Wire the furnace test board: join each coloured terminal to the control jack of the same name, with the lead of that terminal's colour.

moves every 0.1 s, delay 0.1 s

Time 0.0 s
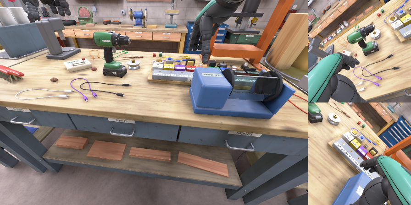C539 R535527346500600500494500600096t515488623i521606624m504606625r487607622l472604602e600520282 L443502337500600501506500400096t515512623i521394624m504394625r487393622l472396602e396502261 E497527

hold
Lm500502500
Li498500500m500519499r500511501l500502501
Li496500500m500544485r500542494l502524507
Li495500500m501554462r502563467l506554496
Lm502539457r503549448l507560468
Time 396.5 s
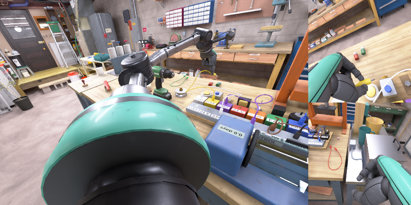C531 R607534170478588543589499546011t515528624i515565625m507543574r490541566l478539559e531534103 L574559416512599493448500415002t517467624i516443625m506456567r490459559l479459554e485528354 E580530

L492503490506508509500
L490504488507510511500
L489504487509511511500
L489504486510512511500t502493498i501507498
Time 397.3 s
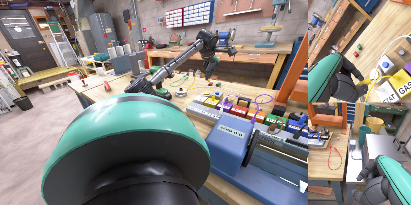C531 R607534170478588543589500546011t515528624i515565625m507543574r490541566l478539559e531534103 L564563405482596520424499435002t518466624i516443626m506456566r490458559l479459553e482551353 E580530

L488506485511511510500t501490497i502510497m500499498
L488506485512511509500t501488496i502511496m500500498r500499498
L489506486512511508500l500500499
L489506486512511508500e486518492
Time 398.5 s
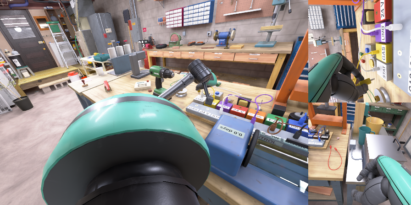C531 R607534170478588543589499546011t515528624i515565625m507543574r490541566l478539559e531534103 L549571390480562576403497477002t518466624i516443626m506455563r490457556l478458551e463578337 E580530

L496518493506505502500i501505498m500500502r500501501l501500501
L498523497502502501500r500501502l501501502
L500524500m500500503
L501520500e493502494
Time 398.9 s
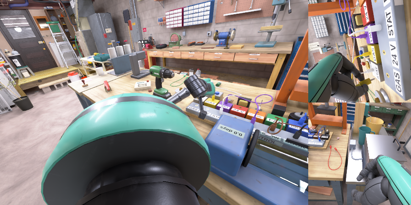C531 R607534170478588543589499546011t515528624i515565625m507543574r490541566l478539559e531534103 L548579388483556581402496481002t518467624i516443625m506455565r490458558l479459553e458582331 E580530

L500511500
hold
hold
L500500500
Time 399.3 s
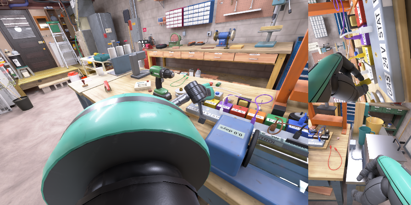C531 R607534170478588543589499546011t515528624i515565625m507543574r490541566l478539559e531534103 L548582388483556581402496481003t518467624i516443625m506455566r490458558l479459553e457582330 E580530

hold
hold
L500501500501500501500
L500502499503500502500
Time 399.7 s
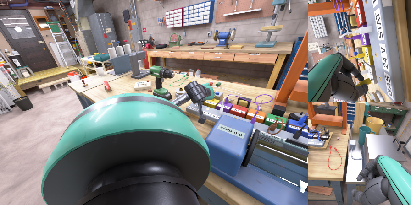C531 R607534170478588543589499546011t515528624i515565625m507543574r490541566l478539559e531534103 L548583388482556581402496481003t518467624i516443625m506455566r490458558l479459553e457582330 E580530

L500503499504501503500
L500503499503501503500
L499504500502500502500
L499504500
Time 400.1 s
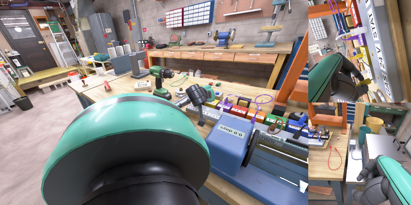C531 R607534170478588543589499546011t515528624i515565625m507543574r490541566l478539559e531534103 L548584388481551584402493482003t518467624i516443625m506455566r490458558l479459553e456581330 E580530

L500503500
hold
L500500500
hold
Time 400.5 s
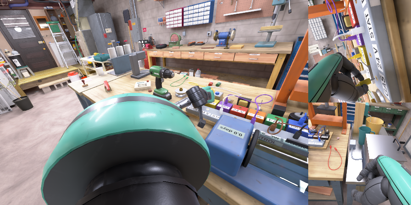C531 R607534170478588543589499546011t515528624i515565625m507543574r490541566l478539559e531534103 L548585388481551584402493482003t518467624i516443625m506455566r490458558l479459553e456582330 E580530

hold
L500500500
L499502501
L499503501
L500504500
L500503500
hold
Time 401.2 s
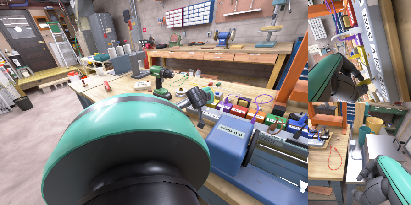C531 R607534170478588543589499546011t515528624i515565625m507543574r490541566l478539559e531534103 L548586388481551584402493482002t518467624i516443625m506455566r490458558l479459553e455582329 E580530

hold
hold
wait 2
Lt501490497i501508497r500500501l500500501
L500501501t501486496i502512496m500500499r500499500l500499500
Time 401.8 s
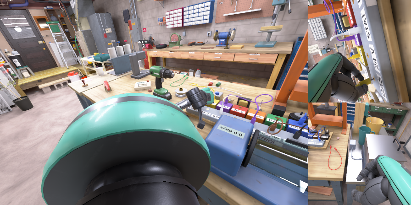C531 R607534170478588543589499546011t515528624i515565625m507543574r490541566l478539559e531534103 L548587388481551584402493482002t517467624i516443625m506455566r490458558l479459553e455582329 E580530

L500503501m500500498r500499498l500499499
L499505501i502512496m500500497l500499498
L499506500t502488496i502513495
L499507500t503485495i503516494
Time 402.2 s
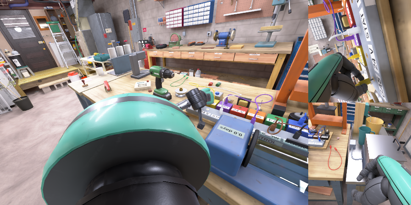C531 R607534170478588543589499546011t515528624i515565625m507543574r490541566l478539559e531534103 L548588388481551584402493482001t517465624i516443626m506455564r490457557l478458552e455582329 E580530

L499507501t503483494i503519493r499500499
L498508501t503480492i503521491
L498509501t504477490i505523489
L497510502t504475489i504526487
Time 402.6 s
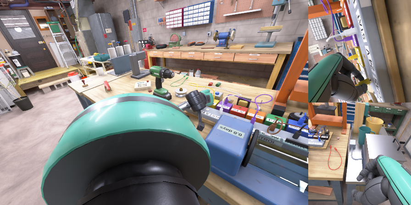C531 R607534170478588543589499546011t515528624i515565625m507543574r490541566l478539559e531534103 L548589388481551584402494482000t517464624i518443626m506455563r489457556l478458551e454583328 E580530

L497511502t504475489i504528486
L497511502m500499499
L497511503i505527487
L497510503
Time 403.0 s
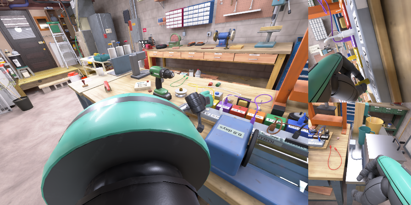C531 R607535170478588543589499546011t515528624i515565625m507543574r490541566l478539559e531534103 L548590388482550585402494482000t516464623i516443626m506455563r489457556l478458551e454584328 E580530

L499506503t503475489i506528486
L500502503
L501499503
L501496503
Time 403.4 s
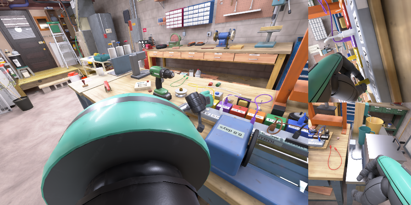C531 R607534170478588543589499546011t515528624i515565625m507543574r490541566l478539559e531534103 L548590388481551584402493482000t516464624i516444626m506454562r489457556l478458551e454583328 E580530

hold
hold
hold
hold
L501499502t500480492i504521491
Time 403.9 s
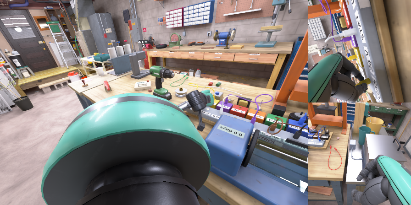C531 R607534170478588543589499546011t515528624i515565625m507543574r490541566l478539559e531534103 L548589388481551583402493482001t517465624i516444626m506454562r489457556l478458551e455583329 E580530

L501500502t500493498i501507498
Lt500501500i500499500
L500498501i500499500
L501490497t500501500i500498500
L502481492500500500500t500501500i500498500
L503473486498500500500t499505500i499494500m500500502r500501501l500501501
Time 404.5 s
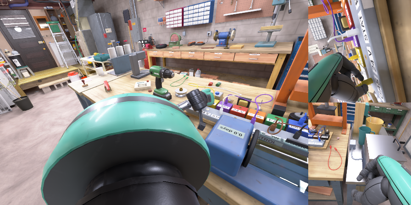C531 R607534170478588543589500546011t515528624i515565625m507543574r490541566l478539559e531534102 L548587387481551584402493482004t517467624i516442626m506454562r489457556l478458551e455583329 E580530

L504471483496501500500t499504500i499494500m500503504r500501504l500500503
L507470480490501498500t498503500m500501504l501502505e516491517
L509471478485502497500m500501507r500501507l501501503
L510473476482502497500m500500505l501502503
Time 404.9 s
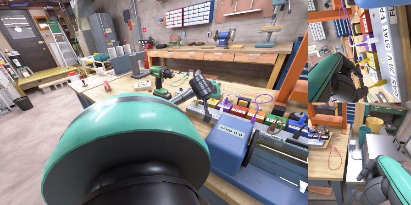C531 R607534170478588543589499546011t515528624i515565625m507543574r490541566l478539559e531534103 L552573378484563576401494484010t516471624i515435626m506456568r490459561l478460556e463579336 E580530

L511477475481502497500m500500503r500501504l501501503
L512479475481503497500m500500502
L512480474481503498500m500500502r500500501l500500502
L512480474481503498500m500500502
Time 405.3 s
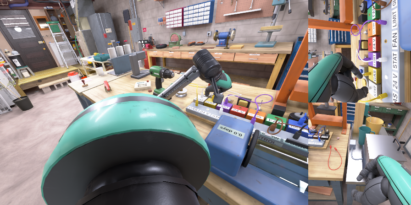C531 R607534170478588543589500546011t515528624i515565625m507543574r490541566l478539559e531534103 L557565367490580559401495490010t515471624i515435626m506457571r490460565l479461558e471575342 E580530

L512480474480503498500m500500502
L513481475480503498500
L513481475481502498500
L512482474481503499500
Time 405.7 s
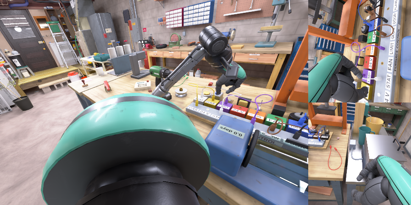C531 R607534170478588543589499546011t515528624i515565625m507543574r490541566l478539559e531534103 L564556353495595530400496496010t515471624i515435626m507457574r490460566l478461559e481564349 E580530

L512482474480503499500
L513482474480503499500
L513483474480503499500
L514483474480503499500
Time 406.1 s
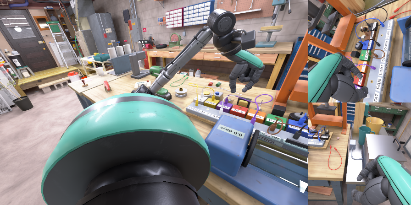C531 R607534170478588543589499546011t515528624i515565625m507543574r490541566l478539559e531534103 L569549342496600506400496501010t515471624i515435626m507457574r490460566l478461559e484557352 E580530

L514483474480503499500
L514483474480504499500
L514484474480504500500
L514485474481504500500
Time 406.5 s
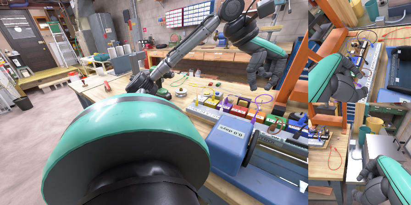C531 R607534170478588543589500546011t515528624i515565625m507543574r490541566l478539559e531534103 L575541328496596473400498508010t515471624i515435626m507457574r490460566l478461559e484540354 E580530

L513486476482503500500e490456497
L511488481485502500500e495466496
L509492486489501500500e500477496
L506497493494501500500e501491498
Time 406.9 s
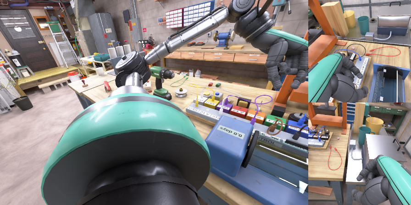C531 R607535170478588543589499546011t515528624i515565625m507543574r490541566l478539559e531534103 L580536320495589455401499511010t515471624i515435626m507457574r490460566l478461559e481527353 E580530

hold
hold
hold
hold
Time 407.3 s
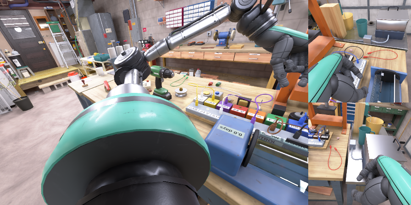C531 R607534170478588543589500546011t515528624i515565625m507543574r490541566l478539559e531534103 L580535319494588452401500512010t515471624i515435626m507457574r490460566l478461559e481524353 E580530

hold
Rt500499501i500502501
Rt500491502i499512502
Rt500477502i499526502
Rt501469500i500530499
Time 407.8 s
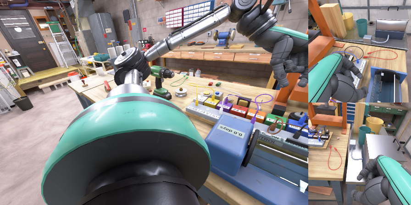C531 R607534170478588543589500546021t515522626i515573627m507543574r490541566l478539559e531534103 L580535319494588452401500512010t515471624i515435626m507457574r490460566l478461559e481524353 E580530

Rt500471497i501526496
Rt500482496
hold
Ri500503499
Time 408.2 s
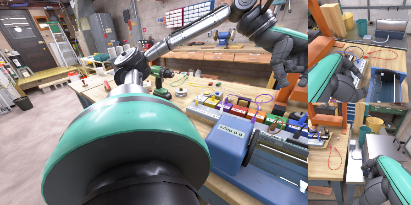C531 R607534170478588543589499546069t515490624i515604624m507543574r490541566l478539559e531534103 L580535319494588452401500512010t515471624i515435626m507457574r490460566l478461559e481524353 E580530

hold
Rt500499500
B500502502
B499507510
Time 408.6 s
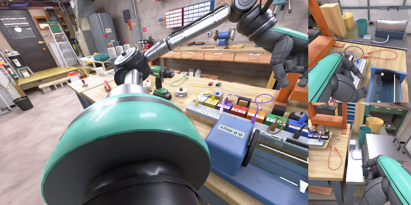C531 R607534170478588543589499546072t515487623i515606624m507543574r490541566l478539559e531534103 L580535319494588453401500512010t515471624i515435626m507457574r490460566l478461559e481524353 E580530

B498514521
B497522532
B496529542
B495536551
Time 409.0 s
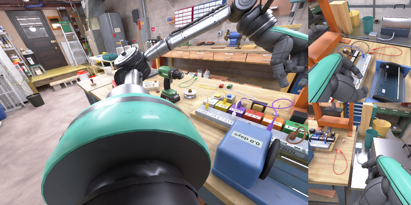C531 R607534170478588543589499546072t515488623i515606624m507543574r490541566l478539559e531534103 L580535319494588453401500512010t515471624i515435626m507457574r490460566l478461559e481524353 E580530

B494541559
B493545566
B491549572
B491552576
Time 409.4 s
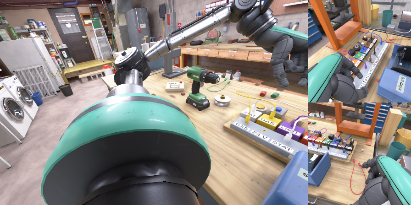C531 R607534170478588543589500546072t515488623i515606624m507543574r490541566l478539559e531534103 L580535319494588453401500512010t515471624i515435626m507457574r490460566l478461559e480524353 E580530

B491554579
B490554580
B490554579
B491553576
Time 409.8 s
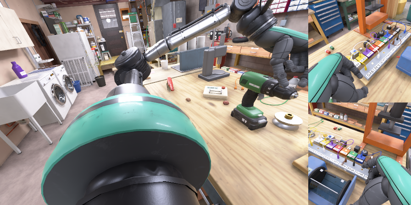C531 R607534170478588542589500546072t515488623i515606624m507543574r490541566l478539559e531534102 L580535319494588452401500512010t515471624i515435626m507457574r490460566l478461559e481524352 E580530

B492550573
B492546568
B493541561
B495536553
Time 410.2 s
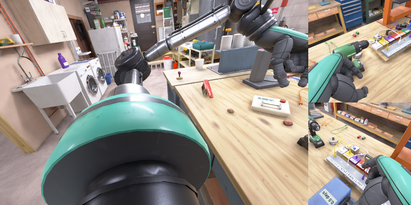C531 R607534169478588542589500546072t515488623i515606624m507543574r490541566l478539559e531534102 L580535319494588452401500512010t515471624i515435626m507457574r490460566l478461559e481524352 E580530

B496530544
B497524534
B498517523
B499509513
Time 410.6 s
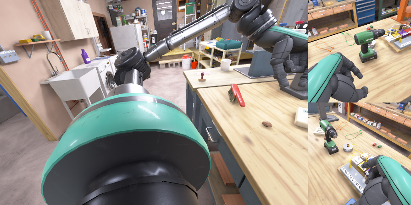C531 R607534169478588542589500546072t515488623i515606624m507543574r490541566l478539559e531534102 L580535319495588452401500512010t515471624i515435626m507457574r490460566l478461559e481524352 E580530

hold
hold
hold
hold
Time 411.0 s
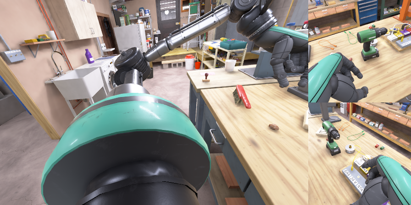C531 R607534170478588543589499546072t515488623i515606624m507543574r490541566l478539559e531534103 L580535319494588453401500512010t515471624i515435626m507457574r490460566l478461559e481524353 E580530

hold
E499500
E490500
E471500
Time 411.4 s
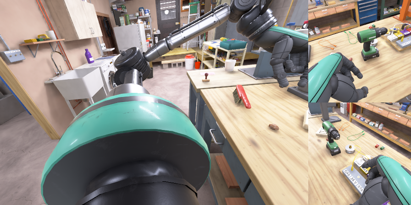C531 R607534170478588542588499547072t515488623i515606624m507543574r490541566l478539559e532534103 L579535320495588452401500511010t515471624i515435626m507457574r490460566l478461559e480524352 E579530

E446499
E420499
E395499
E373499
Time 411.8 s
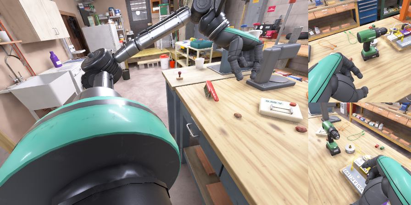C533 R620533204466588534571500571072t515488623i515606624m507543574r490541566l478539559e567533117 L549534338509588453402500481010t515471624i515435626m507457574r490460566l478461559e444523341 E562530

E354499
E339498
E328498
E323498
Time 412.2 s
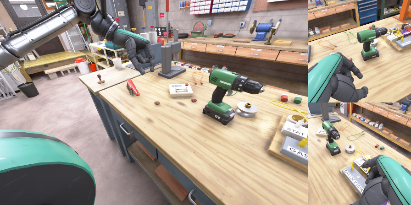C536 R609532282453588506512499599072t515488623i515606624m507543574r490541566l478539559e621532182 L470533344536588469434500425010t515471624i515435626m507457574r490460566l478461559e386522281 E524529

E322498
E326499
E335499
E349499
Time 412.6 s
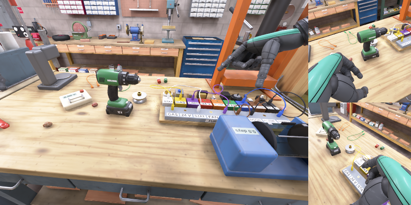C536 R542532341461588472440499580072t515488623i515606624m507543574r490541566l478539559e620532276 L398533291548588502504500400010t515471624i515435626m507457574r490460566l478461559e381522188 E480529

E367499
E389499
E413499
E440499
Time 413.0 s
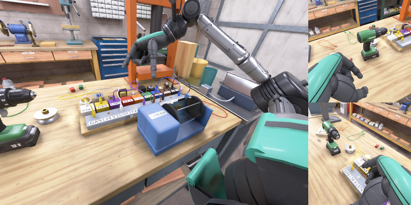C533 R485533346479588457410499544072t515488623i515606624m507543574r490541566l478539559e584533325 L381534236542588524550500413010t515471624i515435626m507457574r490460566l478461559e412522136 E453529

hold
hold
hold
hold
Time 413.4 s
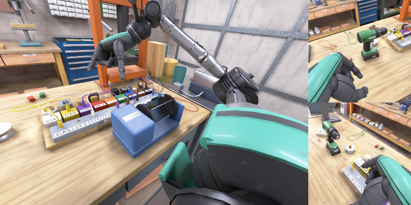C532 R466533342486588454404499529072t515488623i515606624m507543574r490541566l478539559e567533337 L381534217537588530563500422010t515471624i515435626m507457574r490460566l478461559e428523123 E444529

hold
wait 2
R508504509501504500500t500504501i500497501
R517508519502509499500t500509502i500491502
R526513529502513499500t500511501i500489501
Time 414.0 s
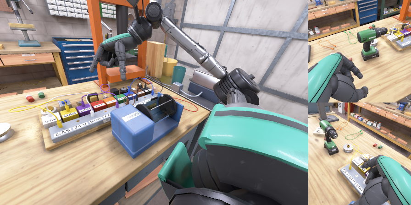C532 R470535346483589457406500535065t515492624i515601625m507543574r490541566l478539559e571534335 L381534217537588530563500422010t515471624i515435626m507457574r490460566l478461559e428523123 E444529

R531516536502516499500t500512500i500488499
R534517539503517498500t500510495i500489492
R534517540503518498500t500510490i500487485
R534518540503518498500t501511484i501489485
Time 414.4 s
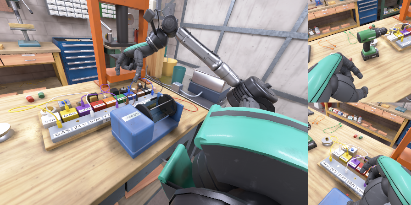C532 R483543363475590465418500557040t515508620i515583617m507543574r490541566l478539559e580538328 L381534217537588530563500422010t515471624i515435626m507457574r490460566l478461559e428523123 E444529

R534518539503518497500t501509487i501490491e516508487
R534518539503518497500t501511492i502490497
R534518540503518497500t500510497i501490499
R534519540502518497500t501510499i501494500
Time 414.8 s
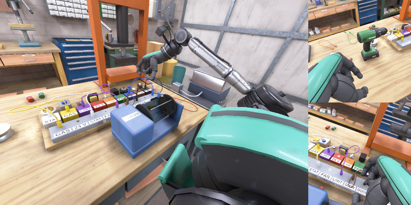C532 R497551381471592476436500577020t517521607i517569608m507543574r490541566l478539559e586540323 L381534217537588530563500422010t515471624i515435626m507457574r490460566l478461559e428523123 E444529

R534518540502518497500t500504500i500499500
R533518540502518497500t500500499i501496498m500500499r500500499
R533518540502518496500t500497500i500498500m499500500r500499500e502501498
R533518539502518496500t501502500e499501501
